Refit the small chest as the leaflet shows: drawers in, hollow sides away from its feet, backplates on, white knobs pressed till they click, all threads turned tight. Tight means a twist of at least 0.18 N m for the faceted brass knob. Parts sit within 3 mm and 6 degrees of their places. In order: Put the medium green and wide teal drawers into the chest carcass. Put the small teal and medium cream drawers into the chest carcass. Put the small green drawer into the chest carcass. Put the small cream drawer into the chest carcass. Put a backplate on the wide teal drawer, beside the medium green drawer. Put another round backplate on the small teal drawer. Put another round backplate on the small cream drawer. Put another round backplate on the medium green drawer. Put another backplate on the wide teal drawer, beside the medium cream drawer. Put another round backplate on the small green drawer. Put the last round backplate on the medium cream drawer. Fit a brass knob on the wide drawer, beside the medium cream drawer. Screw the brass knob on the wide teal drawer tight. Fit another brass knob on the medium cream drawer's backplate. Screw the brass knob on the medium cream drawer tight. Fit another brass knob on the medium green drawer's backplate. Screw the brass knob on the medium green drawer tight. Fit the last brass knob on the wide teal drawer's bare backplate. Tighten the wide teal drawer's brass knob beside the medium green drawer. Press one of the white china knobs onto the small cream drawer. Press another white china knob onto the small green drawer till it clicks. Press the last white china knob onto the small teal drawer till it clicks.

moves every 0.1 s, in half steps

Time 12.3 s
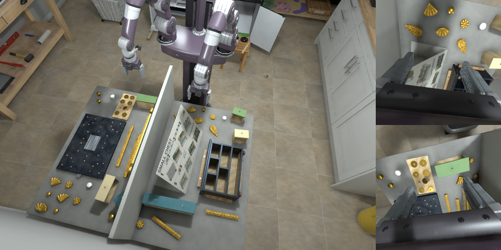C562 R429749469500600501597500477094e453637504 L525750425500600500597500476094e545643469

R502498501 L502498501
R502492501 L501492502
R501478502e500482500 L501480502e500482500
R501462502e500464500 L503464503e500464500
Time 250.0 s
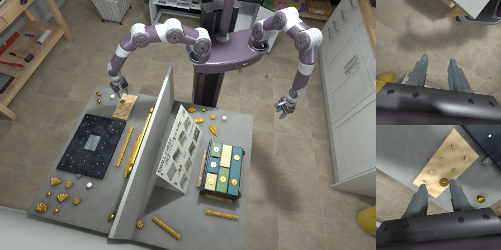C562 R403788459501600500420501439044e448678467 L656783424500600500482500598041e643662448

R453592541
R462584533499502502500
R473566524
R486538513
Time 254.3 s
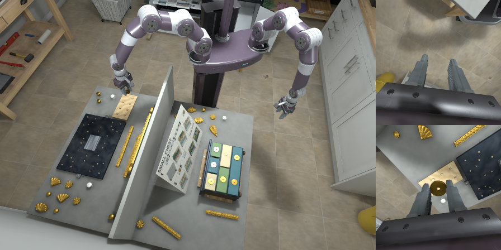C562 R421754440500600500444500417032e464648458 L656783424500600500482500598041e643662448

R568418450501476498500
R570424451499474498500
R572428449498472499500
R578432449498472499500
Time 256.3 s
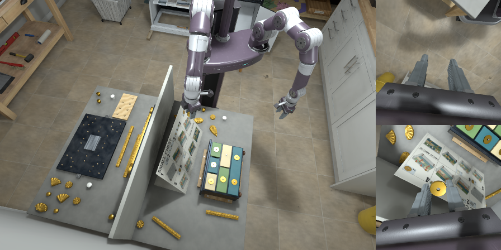C562 R514729386499600501549501413032e518626440 L656783424500600500482500598041e643661448

R596540452499474498500
R592546453499476498500
R589552454499478498500
R587558458499482498500
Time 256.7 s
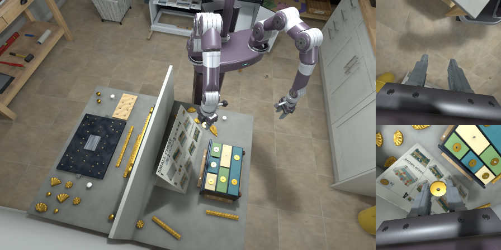C562 R530738377500600501561501421032e527634429 L656783424500600500482500598041e643661448

R586562460498484499500
R584566459498484499500
R580570460499486498500
R575576461499488498500
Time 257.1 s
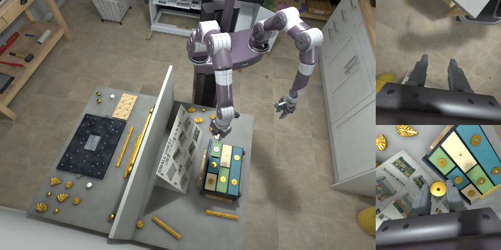C562 R549754367500600501570501429032e537647418 L656783424500600500482500598041e643661448

R570578463498490499500
R567582467496492499500
R563584468497494497500
R551580475499496498500
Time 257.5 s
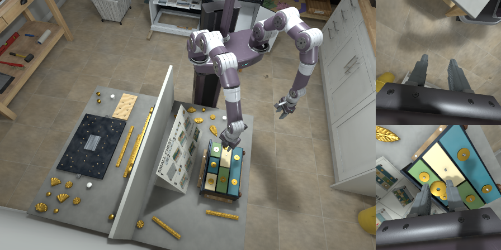C562 R563771360500600501574501432032e546665410 L656783424500600500482500598041e643661448

R536566481
R519538491498498499500
hold
hold
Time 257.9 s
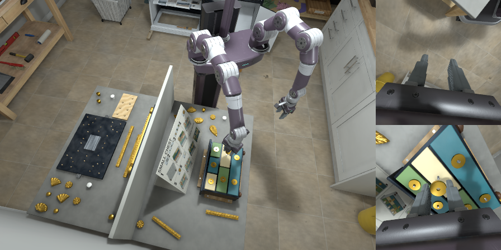C562 R566778358500600500574500433032e549675408 L656783424500600500482500598041e643661448

hold
hold
hold
R500518500
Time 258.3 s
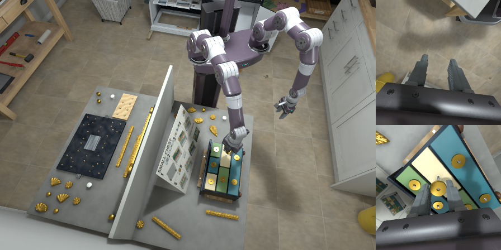C562 R566778358500600500574500433032e549675408 L656783424500600500482500598041e643661448

R499534502
R499544502
R499540502
R499530502
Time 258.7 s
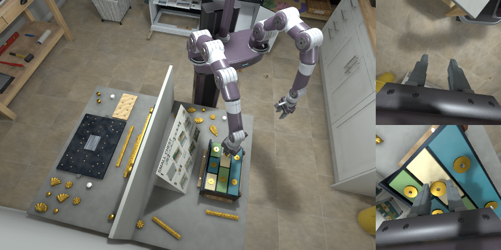C562 R566788358500600501574501433032e549682407 L656783424500600500482500598041e643661448

R498518501
R498512501
R499510504e502506492 Le500502500
R499512502
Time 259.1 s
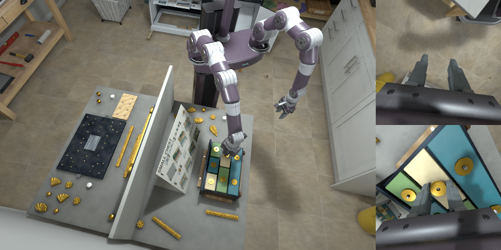C562 R566790358500600500574500433032e549685406 L656783424500600500482500598041e643661448

R499516502
hold
R499502502
hold
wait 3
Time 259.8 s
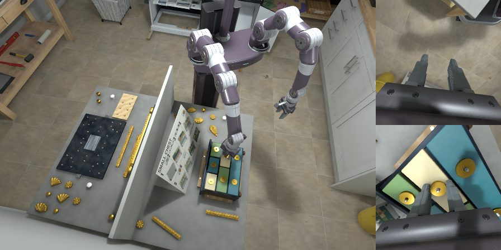C562 R566793358500600500574500433032e550687405 L656783424500600500482500598041e643661448

R497496503
hold
hold
hold
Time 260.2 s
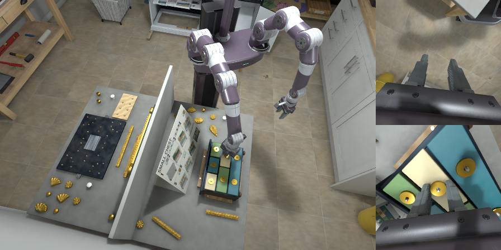C562 R566792358500600500574500433032e550686405 L656783424500600500482500598041e643661448

R499498502500500500512
hold
hold
hold
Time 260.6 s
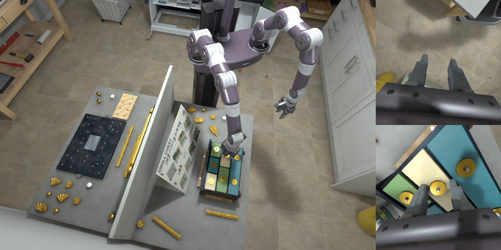C562 R566792358500600500574500433044e550686405 L656783424500600500482500598041e643661448

R498484506500496500500 L501498502
R499460512500490500500 L505498504
R505448533500474500500 L507498504
R514452562500448500500 L503498505
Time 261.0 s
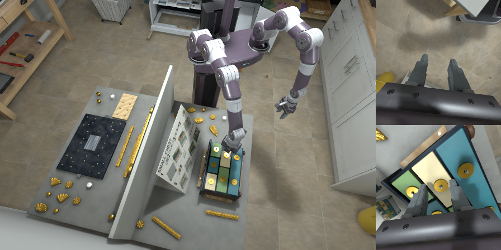C562 R567785362500600500583500444044e550678407 L657783424500600500482500598041e644661448

R522466585500430500500
R527482597500424500500
R530494602502422501500
R532498602502422501500
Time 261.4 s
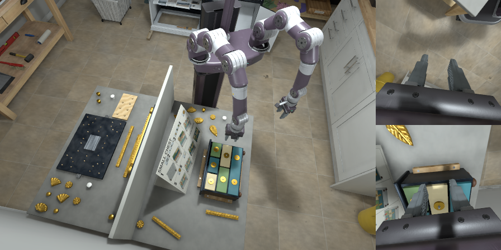C562 R573782382500600500600500496044e555666414 L657783424500600500482500598041e644661449

R530500600502420501500
R528504599502420501500
R524506592502420501500
R517508580500420500500
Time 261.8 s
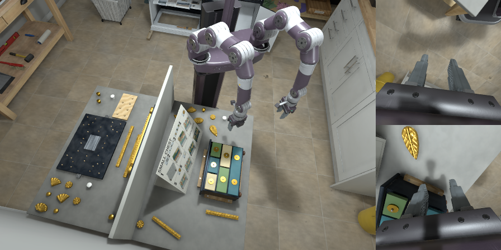C562 R579783401500600500586500551044e562661422 L657783424500600500482500598041e644661448

R510506555501438498500
R503504528502468499500
hold
R498500499500500500500
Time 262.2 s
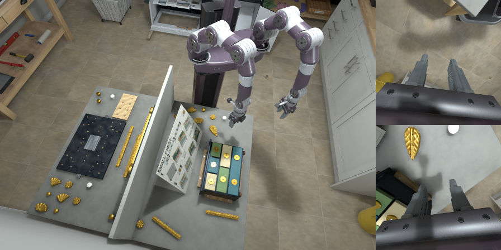C562 R579784406500600501573499568044e565660425 L657783424500600500482500598041e644662448

hold
R498498501
hold
hold
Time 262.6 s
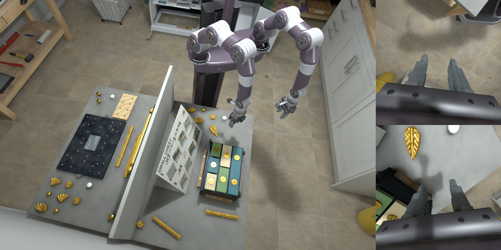C562 R579783406500600500574500568044e565660425 L657783424500600500482500598041e644661448

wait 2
L496496501
hold
L498498501
hold
B499500500
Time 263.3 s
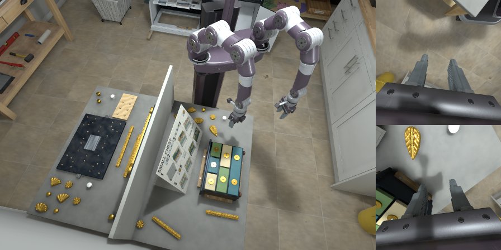C562 R579784406500600500574500568044e565660425 L657783424500600500482500598041e644661448

B492496500
B480490500
B471485500
B472486500
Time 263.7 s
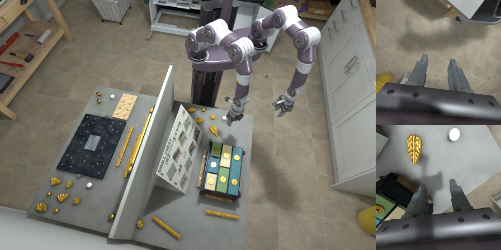C562 R575784411500600501574500568044e559660431 L653783429500600500482500598041e638661454

B483491500
B489493500
B484488500
L509506490 B476482499
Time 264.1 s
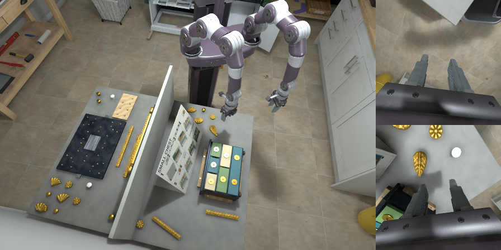C562 R568784417500600501574500568044e553660436 L646783435500600500482500598041e632662460

B473480499
B480485499
B488491500
B488489500
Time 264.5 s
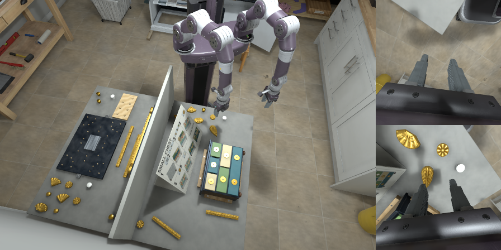C562 R557783426501600500574499568044e544660443 L635781443501600499482501598041e623661466

B481481499
B475475499
B477477499
B485485499
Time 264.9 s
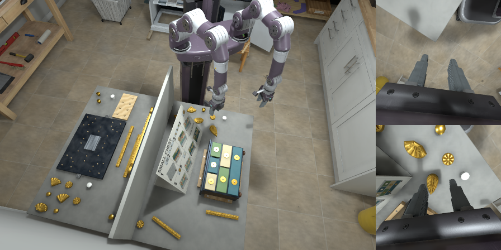C562 R549784429500600501574500567044e533660449 L626783447500600500482500598041e612661472

B492489500
B492482501
B486469501
B481458501
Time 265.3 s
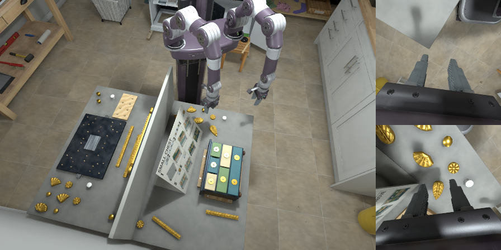C562 R542784431499600501574500567044e525660451 L619784449499600500482500598041e604662474

B479455501
B481460500
B487472500
hold
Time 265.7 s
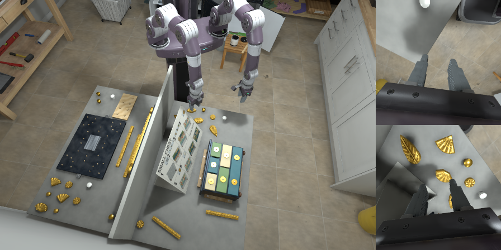C562 R518783435502600500574499567044e507660453 L596781453501600499482501598041e586661477

hold
hold
hold
L486492505501500498500
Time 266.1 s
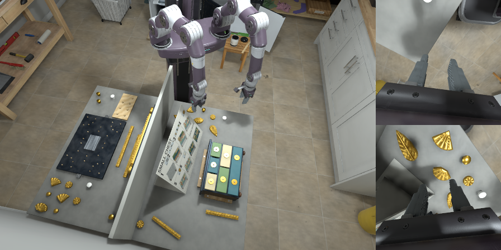C562 R524784434499600501574500568044e507660453 L601784452499600500482500598041e586661477

hold
hold
hold
hold
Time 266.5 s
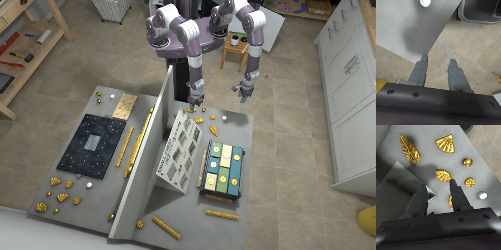C562 R521783435500600500574499568044e507660453 L598783452500600500482500598041e586661476

hold
R499494502500500500497
R495468503
R494438500
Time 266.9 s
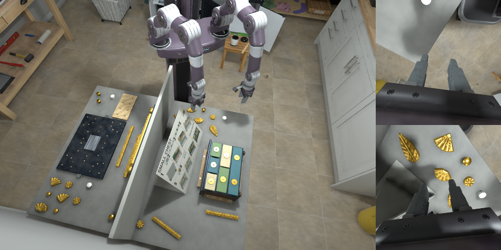C562 R522781434500600501574500568041e507658454 L599783452500600500482500598041e586661477

R491412495
R488394492500502500500
R479386492500506500500
R471388494500508500500
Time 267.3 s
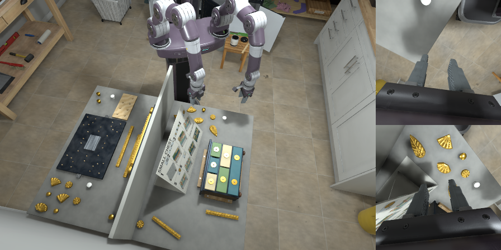C562 R519761433501600500575500566041e499642461 L599783452500600500482500598041e586661476

R460390495502510501500
R449394496501512502500
R435404501501516502500
R424414506502520501500
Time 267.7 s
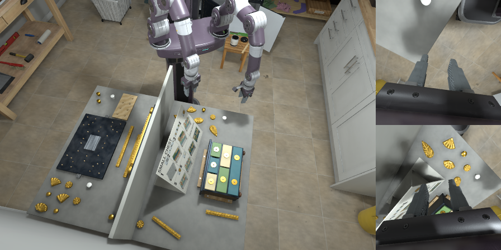C562 R510739432501600500581500559041e487628470 L599783452500600500482500598041e586661476

R409428512502526501500
R400440518499528502500
R392456522501530502500
R387470525501532502500
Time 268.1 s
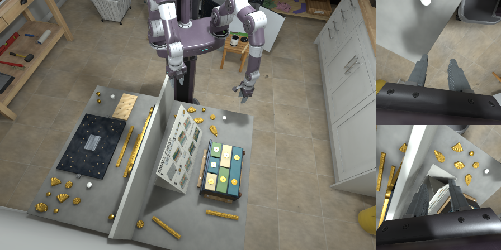C562 R490727435501600500590499543041e474619481 L599783452500600500482500598041e586661476

R385482526501532502500
R384492528501532502500
R384500530501530502500
R384508530499530504500
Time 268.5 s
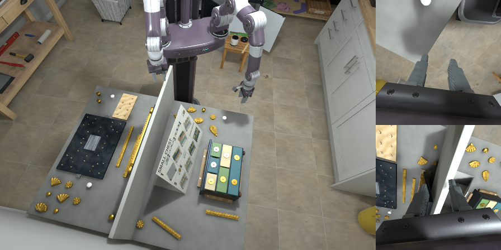C562 R467725440502600500598498522041e466617488 L599783452500600500481500598041e586661476

R386514531499530504500
R388520531501528502500
R388526529501528502500
R388534529501526502500
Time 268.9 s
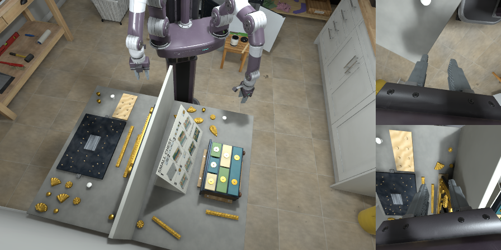C562 R444729446502600500600498501041e458618488 L599783452500600500481500598041e586661476

R390538530501524504500
R392542530501524504500
R394548529499522504500
R396554529499520502500
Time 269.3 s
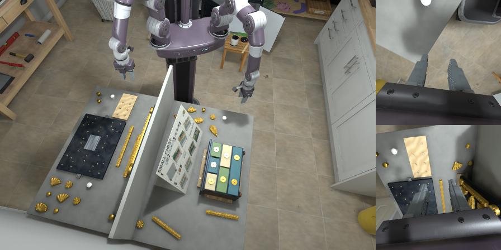C562 R422738451501600500599499485041e446623482 L599783452500600500481500598041e586661476

R399558528501518502500
R404562525501516502500
R406566524501516504500
R408570524499514504500
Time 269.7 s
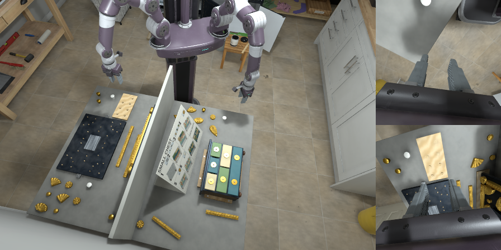C562 R402751456501600500596499473041e429633478 L599783452500600500481500598041e586662476

R411572523499512502500
R413574524499510502500
R415578522501510502500
R419580521501508504500
